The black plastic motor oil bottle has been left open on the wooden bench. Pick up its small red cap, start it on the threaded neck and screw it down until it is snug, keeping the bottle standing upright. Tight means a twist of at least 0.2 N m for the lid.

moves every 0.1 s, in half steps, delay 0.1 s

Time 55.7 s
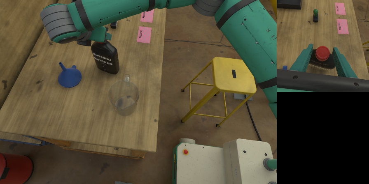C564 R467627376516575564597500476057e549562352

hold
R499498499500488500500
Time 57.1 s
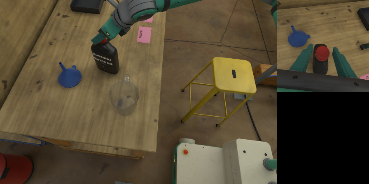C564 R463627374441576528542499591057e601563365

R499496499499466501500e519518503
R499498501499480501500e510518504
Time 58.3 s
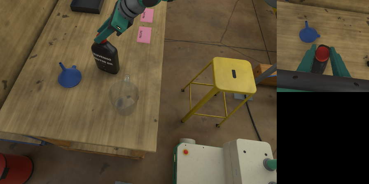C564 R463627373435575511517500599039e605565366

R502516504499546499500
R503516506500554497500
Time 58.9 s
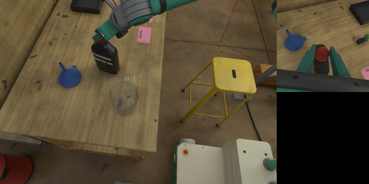C564 R463627375450575542564500577039e593556363

R504516504499558499500
R506516503499558499500
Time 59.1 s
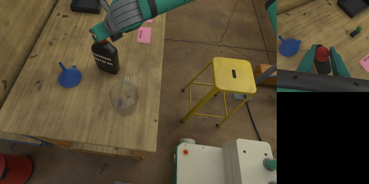C564 R464627375459575552579500562039e585554362

R504516501499558499500
R504516501497558500500e414508476
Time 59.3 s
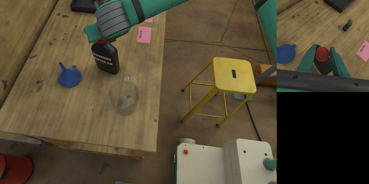C564 R465627376472575559590500543039e576554360

R506516500497556500500
R506516500497556500500
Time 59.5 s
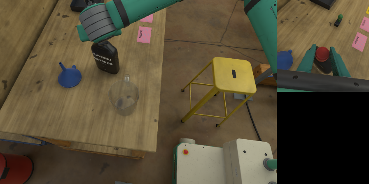C564 R465627376485575564598500522039e567554357

R506516500497556500500
R504512498499544499500
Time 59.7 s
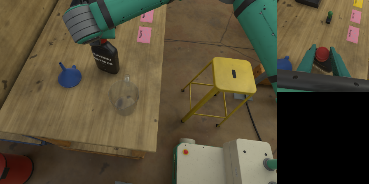C564 R466627376499576566600500501039e558556355

R501506499500530500517
R501504499500516500500
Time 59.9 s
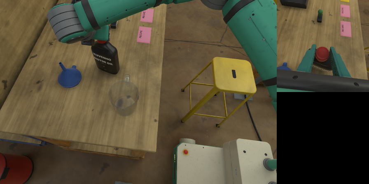C564 R467627376511575565599500483039e552558352

R500502500500506500500
hold
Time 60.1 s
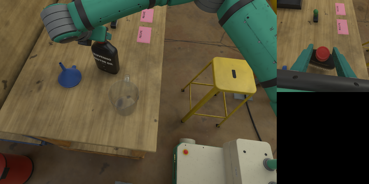C564 R467627376516575564597500476056e549559351

R500500500
R499500499500492500500e511488502
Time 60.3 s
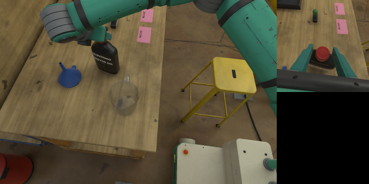C564 R467627376516575564597500476056e549559351

R497498500500478500500
R496496502500458500500
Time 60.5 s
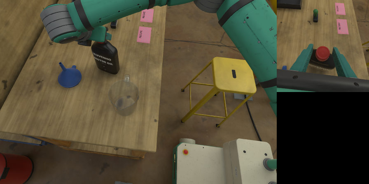C564 R467627376514575564598500478056e550558351

R492498500500438500500
R493498499499426501500e602482536
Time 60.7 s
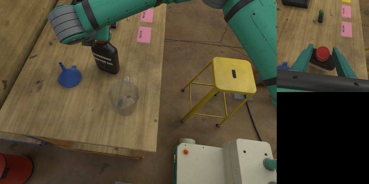C564 R466627376505575566600500493056e555556353

R491500498499422501500e614488535
R491500495499420501500e616500532
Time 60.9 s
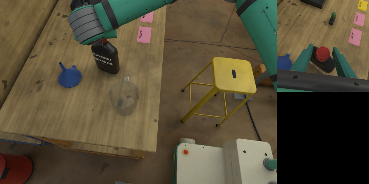C564 R465627376487575565598500521056e566554357

R491500495499420499500e616510527
R494500495500420500500e612516523
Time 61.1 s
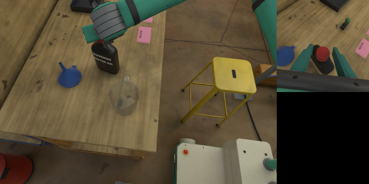C564 R464627375468575558587500549056e578554360

R494500492499420501500
R495500493497426500500
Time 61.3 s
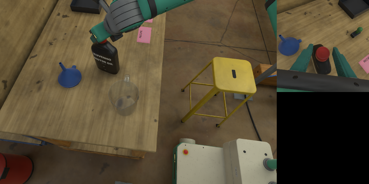C564 R464627375453576546569499573056e590555363

R494498495499436501500e558510504
R497498494497446503500e540510504
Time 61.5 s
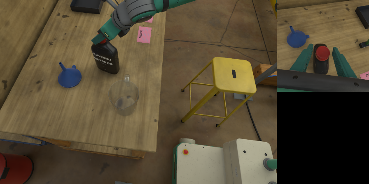C564 R463627374443576530546499589056e599557364

R497498497497460503500e526520504
R499498499499474501500
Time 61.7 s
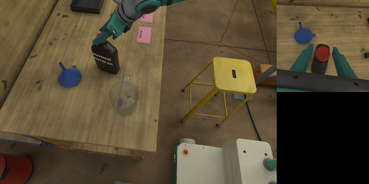C564 R463627373437576517526499597056e603558364

hold
hold
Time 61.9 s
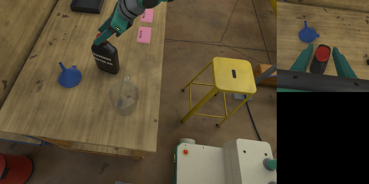C564 R463627373435575510516500599056e605560365

hold
R499500501500498500472
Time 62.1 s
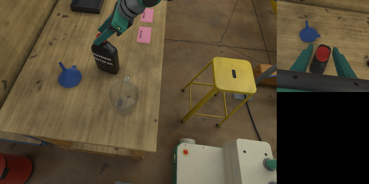C564 R463627373435575510515500599056e605561365

hold
hold
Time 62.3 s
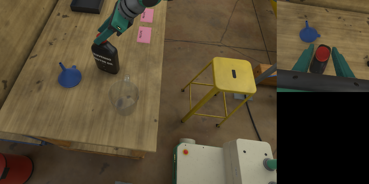C564 R463627373435575509514500599039e605561365

hold
R500502500500502500500
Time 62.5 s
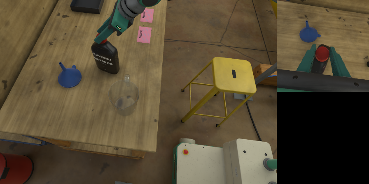C564 R463627373435575509514500599039e605561365

R500508500500510500500
R501514501499518499500
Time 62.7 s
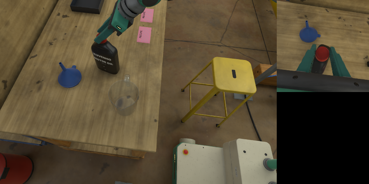C564 R463627373435575509514500599039e605561365

R502518504500532497500
R503518506498546496500
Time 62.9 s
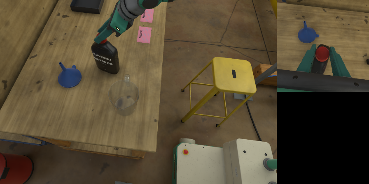C564 R463627373436575514521500598039e604559364

R503520506498554496500
R503522506500556497500e445512501
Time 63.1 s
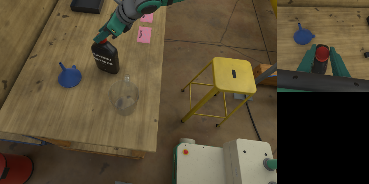C564 R463627374439575524537500593039e601555363

R503524506497554497500e441528506
R503526506497552497500
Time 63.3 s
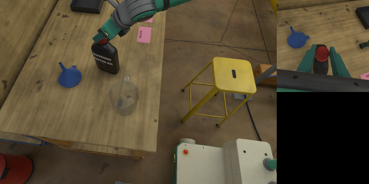C564 R463627375445575537555500583039e596555363

R503528503497546497500
R503532503497542497500
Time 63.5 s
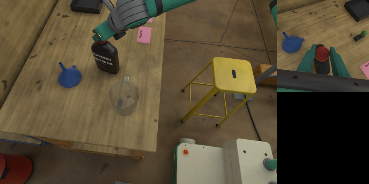C564 R464627375453575546570500571039e590555363

R503532503497538497500
R503532503494534497500
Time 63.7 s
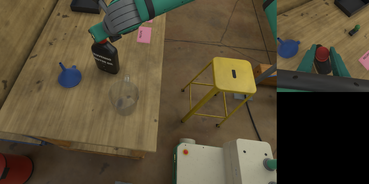C564 R464627375461575553581500559039e583555362

R503532503494532497500
R503532500496530499500
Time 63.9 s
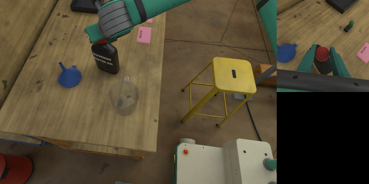C564 R464627376468575558588500548039e578555361

R503532500496530499500
R503532500496530499500
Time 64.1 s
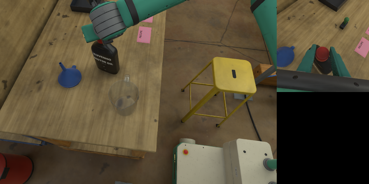C564 R465627376475575561593500538039e574555360

R503532500496530499500e456512489
R503532500496530499500
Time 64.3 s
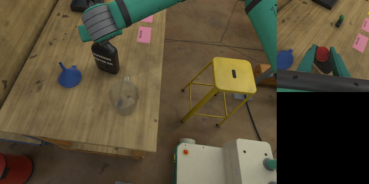C564 R465627376482575563596500527039e569555358

R503532500496530499500
R503532500494530500500
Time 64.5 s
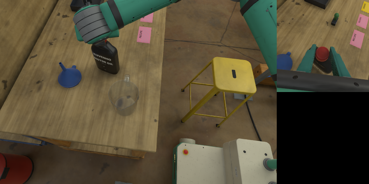C564 R465627376489575565599500517039e564555357

R503532500494530500500
R503530500496530499500
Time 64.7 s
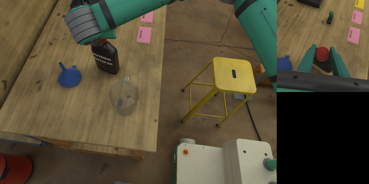C564 R466627376496575566600500506039e560556355

R503528500496528499500
R501528501497528500500e464508483
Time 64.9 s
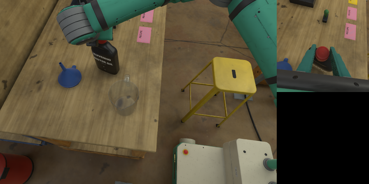C564 R466628376503576565600500495039e556557354

R503528503497524500500e471502484
R503528503497518500500e480510493
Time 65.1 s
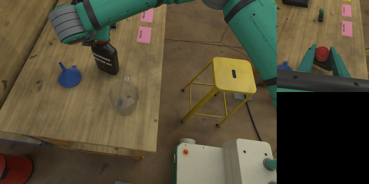C564 R466628376509576564599500485039e552557352

hold
hold
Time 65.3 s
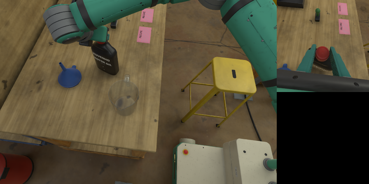C564 R466628376513576564598500479039e550556351

R501514501499502499500
R499502499501504499532
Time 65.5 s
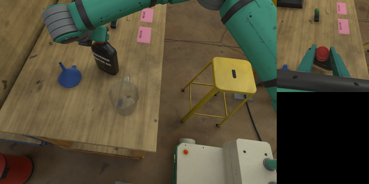C564 R466628376514576564598500478038e550556350

R499500499
R500500500
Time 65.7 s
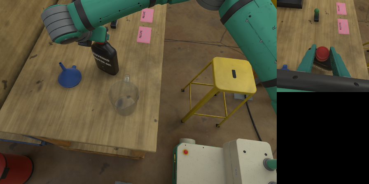C564 R466628375515575564597500478038e549556350

R501498501500500500500
R500496500
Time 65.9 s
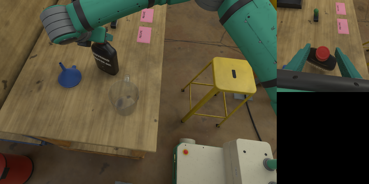C564 R466628375515575564597500477070e549557350

R498484493500498500500
R496468486500494500500
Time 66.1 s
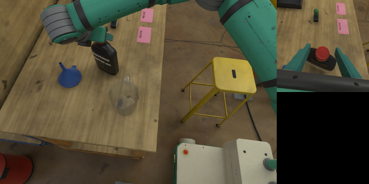C564 R466627375515575564597500477070e549556350

R493446475500488500500
R488430462500482500500e511452488
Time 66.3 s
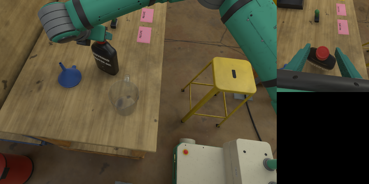C564 R466624374513575564598500479070e549554350

R483420450500480500500e509444481
R483420447500480500500
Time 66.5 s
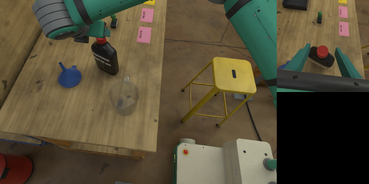C564 R465616370509575565599500486070e551549349

R483426447500482500500
R486436453499484499500
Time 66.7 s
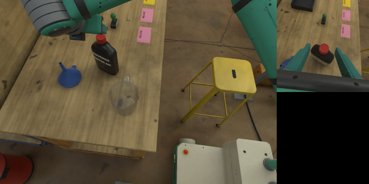C564 R463607364504575566600500494070e552544347

R488458465499488499500
R494480483500494500500
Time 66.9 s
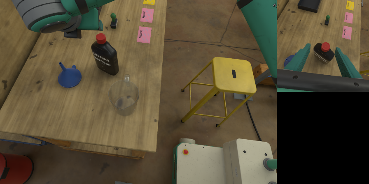C564 R461600358500575566600500500070e552540345

R497492494
hold
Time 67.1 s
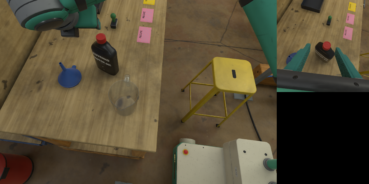C564 R460598356498575566600500503070e552539344

R500500500
hold
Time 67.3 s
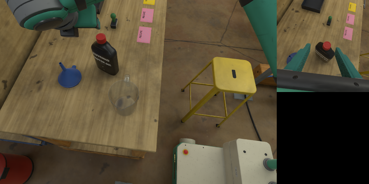C564 R460597356498575566600500503070e552539344

hold
hold
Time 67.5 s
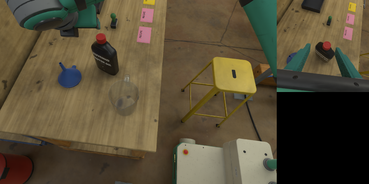C564 R460597356498575566600500503070e552539344

hold
hold
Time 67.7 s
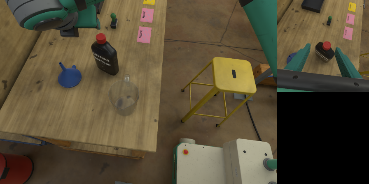C564 R460597356498575566600500503070e552539344

hold
hold
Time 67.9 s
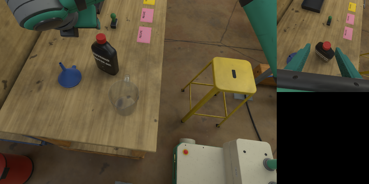C564 R460597356498575566600500503070e552539344

done
